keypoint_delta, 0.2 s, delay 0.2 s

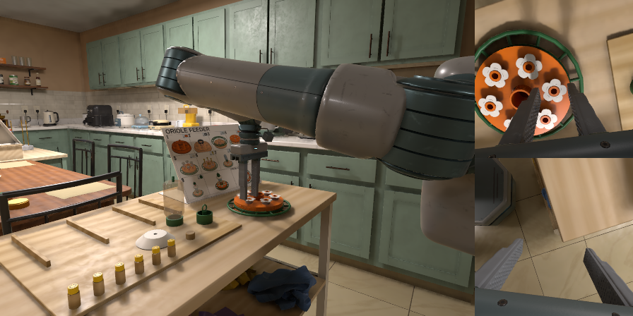R 424 146 1096, -21 97 -11, -46 0 89, 97. L 39 271 899, 0 100 0, -69 0 -72, 43. Base. Camera 1154, 0 17 99, 100 0 0

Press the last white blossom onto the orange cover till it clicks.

R500500500500500501500500501 L500499500514500514485500484 B500500500
